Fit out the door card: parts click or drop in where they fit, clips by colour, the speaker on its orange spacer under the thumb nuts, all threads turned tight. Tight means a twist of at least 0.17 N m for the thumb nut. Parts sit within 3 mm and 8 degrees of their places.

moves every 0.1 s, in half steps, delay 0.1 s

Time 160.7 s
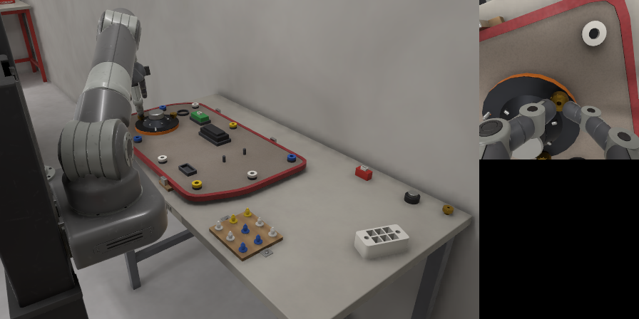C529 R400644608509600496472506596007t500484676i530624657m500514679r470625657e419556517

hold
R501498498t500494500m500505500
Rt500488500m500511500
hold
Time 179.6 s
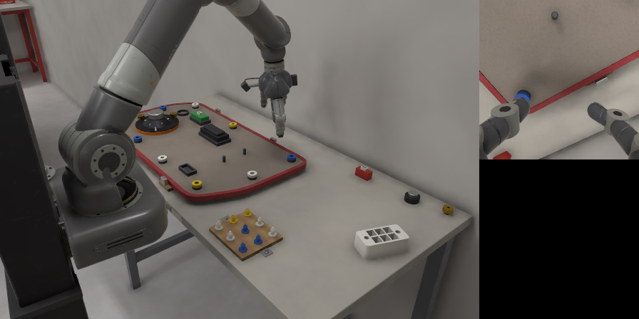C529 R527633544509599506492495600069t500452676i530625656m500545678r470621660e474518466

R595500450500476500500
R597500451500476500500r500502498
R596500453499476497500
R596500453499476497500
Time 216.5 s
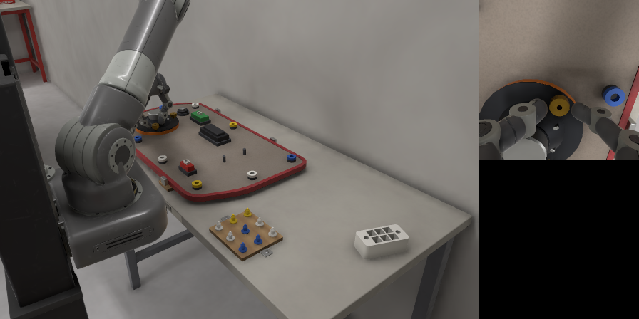C529 R419645584500600500422500437028t500473676i530614665m500525677r470611667e453534500

R499498497500552500500t500499500i500508494r500511492
R493500484500532500500i500505496
R487502467
R480500466r500501499
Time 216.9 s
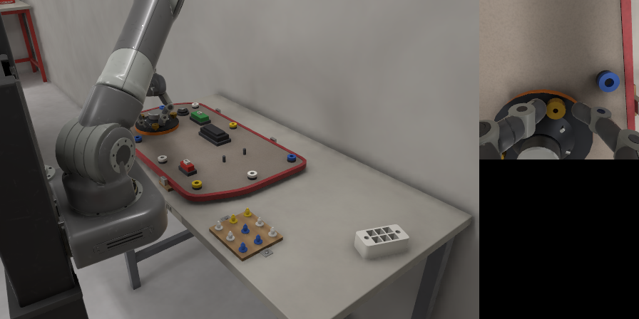C529 R418645581500600500407500464030t500472676i530624657m500526678r470623658e450532499

R476498473
R471500486
R466502499t500502500
R465504512t500503500
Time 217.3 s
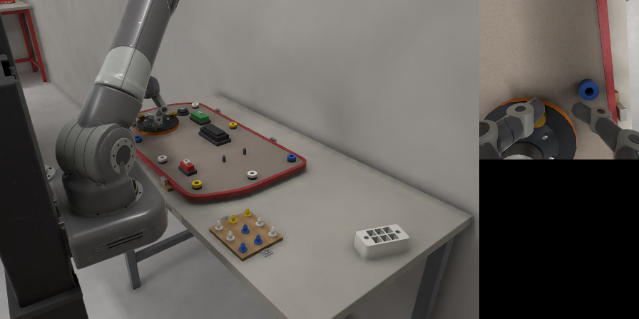C529 R413645576500600500407500464032t500470676i530625657m500526678r470623659e449529497

R468504528
R474504542t500505499
R488504553t500501500
R512504532t500499500
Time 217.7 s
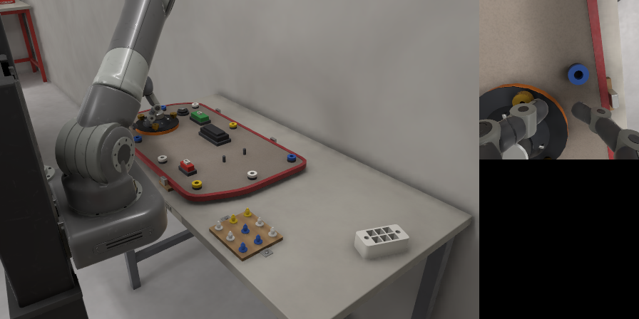C529 R407645581501600499407500464027t500475675i530625657m500526678r470623659e445531500

R527496522
R537498516t500495502
R541500505t500493502
R537502487t500491503
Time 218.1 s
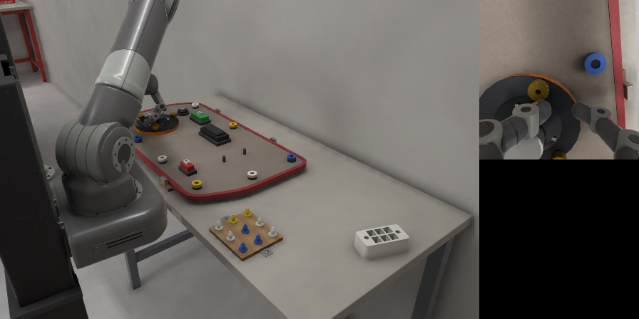C529 R412645586500600500407500463024t500478674i530625657m500526678r470623659e446535502

R531504474t500491502
R516504468t500492502
R504504465
R489500471
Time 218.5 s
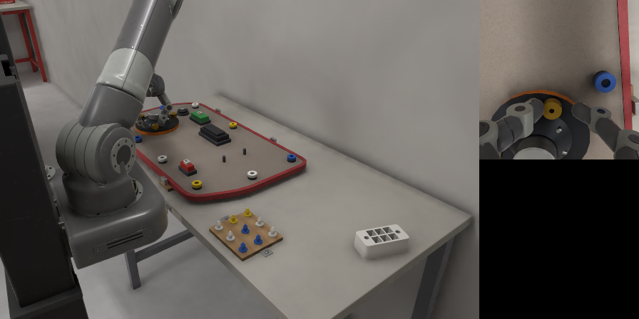C529 R417645580500600500407500463033t500469677i530625657m500526678r470623659e450532499

R479498476t500501500
R470500488
R466502499t500504499
R465502512t500506499
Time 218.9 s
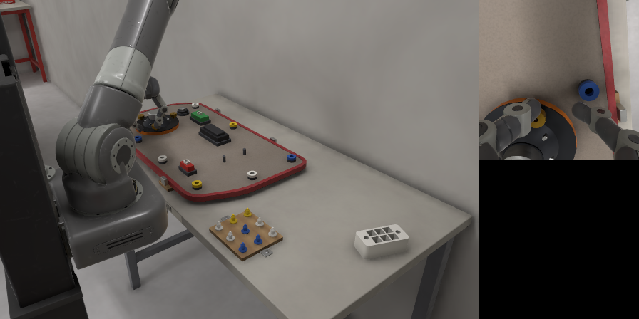C529 R413645576500600500407500464037t500466677i530625657m500526678r470623659e449529497

R468504528t500507499
R477504544t500507499
R489502556t500504499
R511504534t500501500
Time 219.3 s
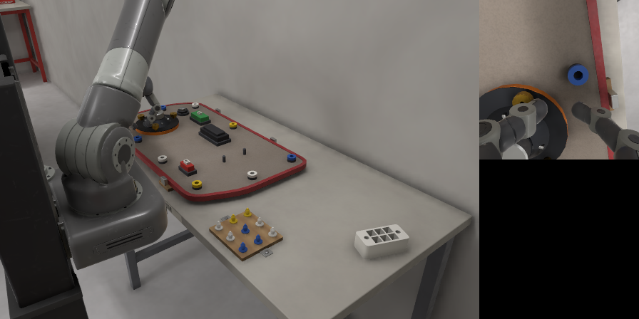C529 R407645581501600500407500464028t500475675i530625657m500526678r470623659e445531500

R528498523t500498500
R536500514t500496501
R538502506t500494501
R533498498t500493502
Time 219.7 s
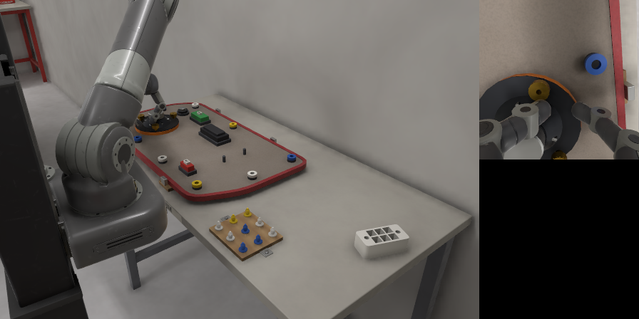C529 R412645586500600500407500463024t500478674i530625657m500526678r470623659e446535502

R525496496t500492502
R514496499t500494502
Rt500499501
Rt500501500
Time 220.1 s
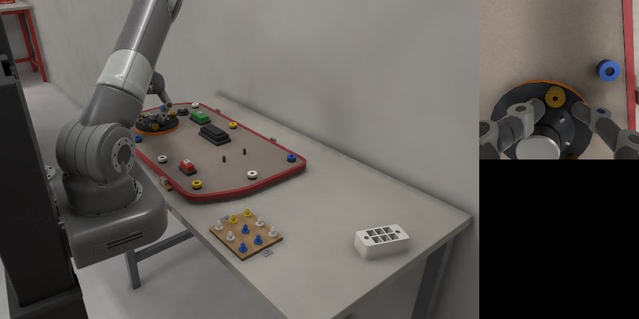C529 R417644585500600500407500463032t500470676i530625657m500526678r470623659e448534501

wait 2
R498500499
R500502491
R505506475
R504506465
